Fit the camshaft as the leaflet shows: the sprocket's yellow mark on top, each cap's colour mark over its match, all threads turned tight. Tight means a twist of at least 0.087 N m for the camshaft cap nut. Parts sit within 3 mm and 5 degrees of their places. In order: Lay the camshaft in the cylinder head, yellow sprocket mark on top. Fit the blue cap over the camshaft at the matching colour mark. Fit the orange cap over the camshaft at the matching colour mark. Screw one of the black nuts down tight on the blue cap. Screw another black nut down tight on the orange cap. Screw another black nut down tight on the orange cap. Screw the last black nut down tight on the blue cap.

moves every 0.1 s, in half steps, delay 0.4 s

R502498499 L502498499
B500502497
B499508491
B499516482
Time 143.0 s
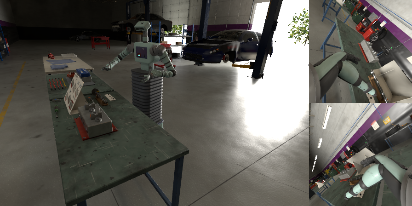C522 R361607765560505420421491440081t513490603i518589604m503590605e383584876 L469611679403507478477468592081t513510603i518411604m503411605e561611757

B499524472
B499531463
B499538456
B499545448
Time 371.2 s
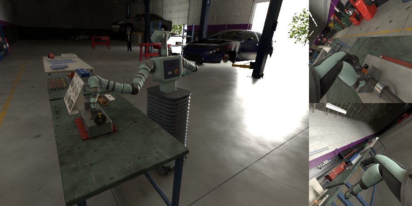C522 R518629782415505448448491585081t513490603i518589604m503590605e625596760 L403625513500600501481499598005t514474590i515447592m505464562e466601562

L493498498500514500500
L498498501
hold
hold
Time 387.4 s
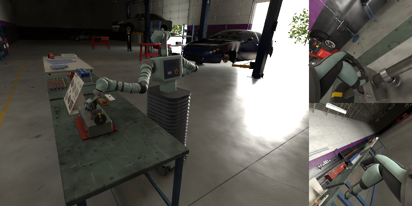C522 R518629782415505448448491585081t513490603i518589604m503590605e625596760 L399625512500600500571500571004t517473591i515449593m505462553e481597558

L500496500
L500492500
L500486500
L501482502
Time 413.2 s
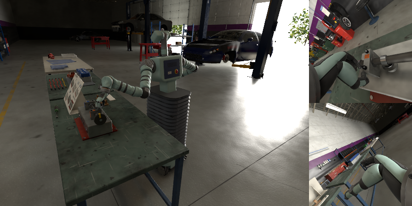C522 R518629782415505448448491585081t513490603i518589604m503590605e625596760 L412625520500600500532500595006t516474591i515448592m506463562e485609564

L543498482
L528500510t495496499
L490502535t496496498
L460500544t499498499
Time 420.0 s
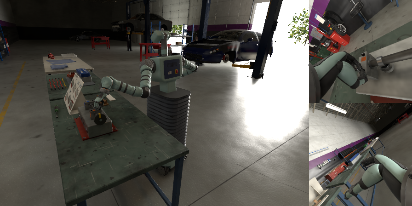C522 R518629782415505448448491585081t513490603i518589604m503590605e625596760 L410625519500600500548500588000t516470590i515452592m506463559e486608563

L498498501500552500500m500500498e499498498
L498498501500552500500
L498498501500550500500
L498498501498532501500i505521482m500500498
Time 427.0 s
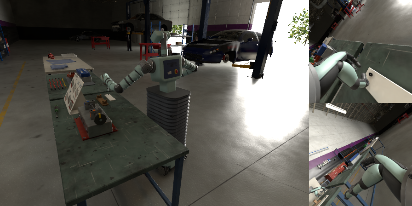C522 R518629782415505448448491585081t513490603i518589604m503590605e625596760 L378654701500600499519499402012t515478591i514444592m506463562e426620622

hold
hold
hold
L501496496
hold
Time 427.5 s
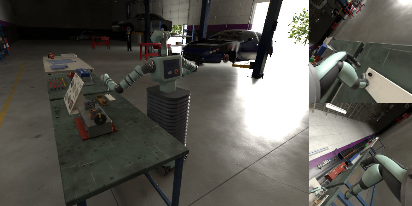C522 R518629782415505448448491585081t513490603i518589604m503590605e625596760 L378654701500600500519500402012t515478591i514444592m506463562e426620623

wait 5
L500514500502502499500
L500530500502506499500
L500534500500506500500
L500532500500504500500
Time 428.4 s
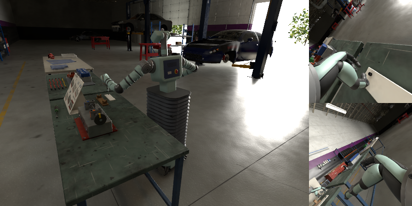C522 R518629782415505448448491585081t513490603i518589604m503590605e625596760 L378654701500600500519500402012t515478591i514444592m506463562e426620622

L499528498
L499522498500502500500
L501512497
hold
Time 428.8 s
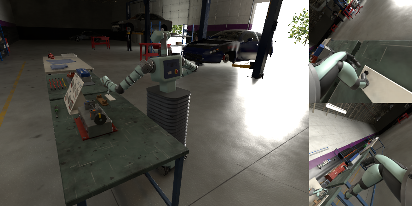C522 R518629782415505448448491585081t513490603i518589604m503590605e625596760 L378661701501600500516500401012t515478591i514444592m506463562e427622624

hold
Lt500495500i501505500
hold
hold
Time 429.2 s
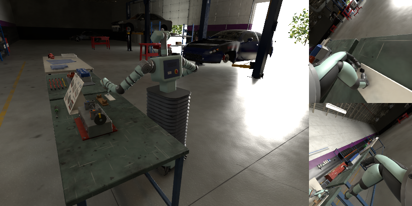C522 R518629782415505448448491585081t513490603i518589604m503590605e625596760 L377665701501600500514500401012t515478591i514444591m506463562e428623625

Li500504501
Li500504501
Lt500498500i500504501
Lt500498500i500505500
Lt500500499i500501499
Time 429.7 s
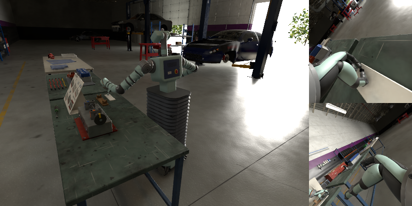C522 R518629782415505448448491585081t513490603i518589604m503590605e625596760 L377665701501600500514500401005t515474590i515448591m506463562e428623625

Lt500498498i500502498m500500499
Lt501495497i501504497m500500497
Li501504498
Li501504499m500500497
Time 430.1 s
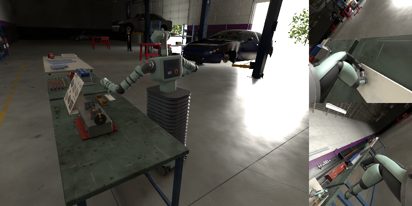C522 R518629782415505448448491585081t513490603i518589604m503590605e625596760 L377665701501600500514500401002t515472591i515453592m506463562e428623625

Lm500500497
hold
Lt500495499i500505498m500500497
hold
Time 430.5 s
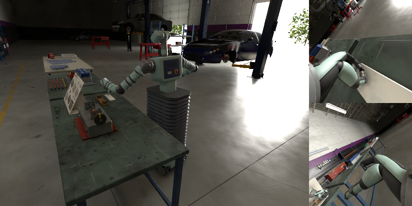C522 R518629782415505448448491585081t513490603i518589604m503590605e625596760 L377665701501600500514500401001t515472590i516453591m506463560e428623625

hold
Lm500500498
hold
hold
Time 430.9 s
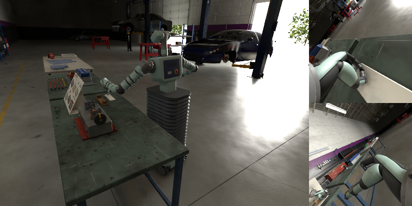C522 R518629782415505448448491585081t513490603i518589604m503590605e625596760 L377665701501600500514500401001t515472590i516453591m506463556e428623625

Lt501495498m500499499
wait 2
L500482500
L501462496
L502440480501500504500
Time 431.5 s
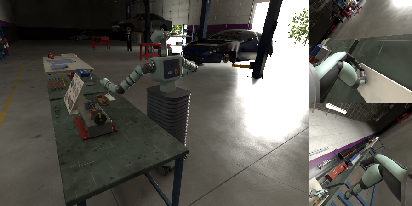C522 R518629782415505448448491585081t513490603i518589604m503590605e625596760 L377665701501600500514500401001t515472590i516453591m506463553e428623625

L505426463501500508500
L508422439500500513500e500482435
L508424420499500515500e509478422
L508428407499500517500e514472414
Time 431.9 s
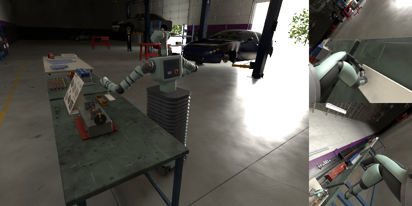C522 R518629782415505448448491585081t513490603i518589604m503590605e625596760 L377661701501600500514500401001t515472590i515453591m506462553e427622624

L507432403499498517500e520470412
L506440401501492516500e531474412
L505444398501484516500e542478415
L506446395503480516500e553484422
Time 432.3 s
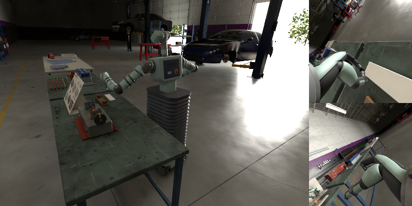C522 R518629782415505448448491585081t513490603i518589604m503590605e625596760 L378645688491600500515501401001t515472590i515453591m506462553e427618610

L506450393505476515500e562492430
L503454392506472513500e566498439
L501458391508472512500
L501462391509470510500
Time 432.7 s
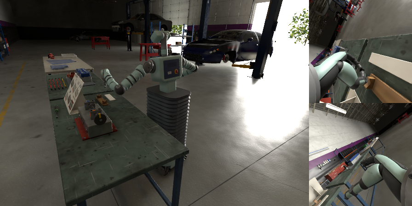C522 R518629782415505448447491585081t513490603i518589604m503590605e625596760 L379632667478597500521504402001t515472590i515453591m506462553e435612590

L499464387511468507500
L499468385510466505500e565506473
L499470385511464503500e558506479
L499474385513462500500e553500481
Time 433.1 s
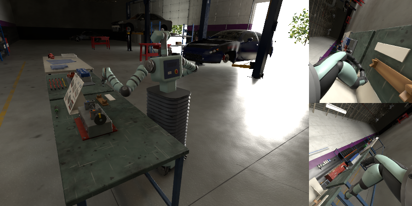C522 R518629782415505448448491585081t513490603i518589604m503590605e625596760 L380622644468595500538513408001t515472590i515453591m506462553e449611576

L496478382514460498500e547496483
L496482382513458494500e537490484
L496486382514458491500e528484483
L491492381513456487500e520482483
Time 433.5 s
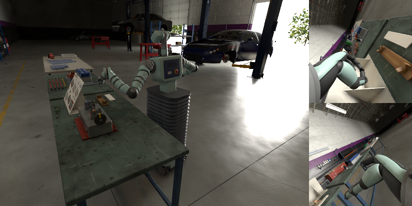C522 R518629782415505448448491585081t513490603i518589604m503590605e625596760 L380615620464593499558522422001t515472590i515453591m506462553e463612570

L491496379512452486500e509474482
L489502382513450481500e503470482
L488508384512448477500e493466483
L487516389509446476500
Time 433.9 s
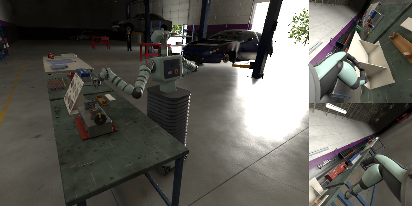C522 R518629782415505448448491585081t513490603i518589604m503590605e625596760 L379611595469595499580526445001t515472590i515453591m506462553e472610566

L486526397505446475500
L488532418502454479500
L492532442501466485500
L496522468499480492500
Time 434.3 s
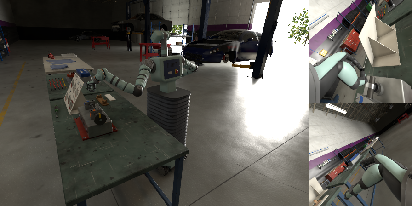C522 R518629782415505448448491585081t513490603i518589604m503590605e625596760 L377612569483599500597517480001t515472590i515453591m506462553e472603562

L500508487
L501500497
L502500499
hold
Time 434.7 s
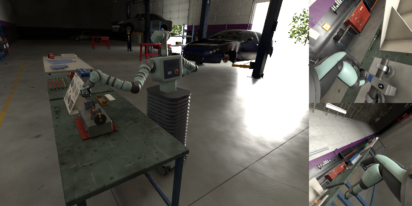C522 R518629782415505448448491585081t513490603i518589604m503590605e625596760 L375619552498600501599502513001t515472590i515453591m506462553e468597561

hold
hold
hold
hold
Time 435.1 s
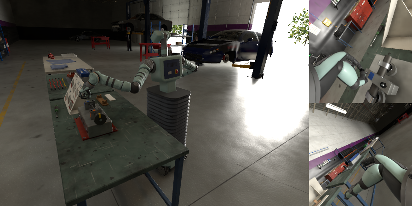C522 R518629782415505448448491585081t513490603i518589604m503590605e625596760 L375620550499600500599500516001t515472590i515453591m506462553e467598561

L503496501
hold
hold
hold
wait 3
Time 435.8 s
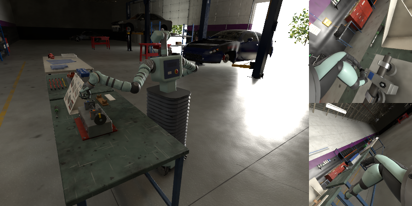C522 R518629782415505448448491585081t513490603i518589604m503590605e625596760 L375620550499600500599500516001t515472590i515453591m506462553e467598561

L500508500499500498500
L499516498
L499514498
L499508498
L499504498
L498500501
L501498502
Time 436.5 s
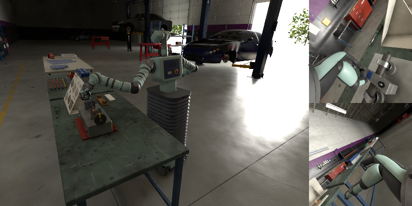C522 R518629782415505448448491585081t513490603i518589604m503590605e625596760 L374623550500600500599500516001t515472590i515453591m506462553e467598561

L503498503
L504498501
L506498498
L503498497
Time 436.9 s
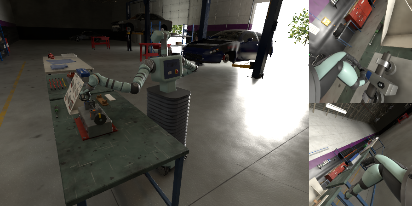C522 R518629782415505448448491585081t513490603i518589604m503590605e625596760 L374624550500600500599500516002t515472590i516453591m506462553e467599561

L501500497
L501500502
L499500504
L501500502i501506496
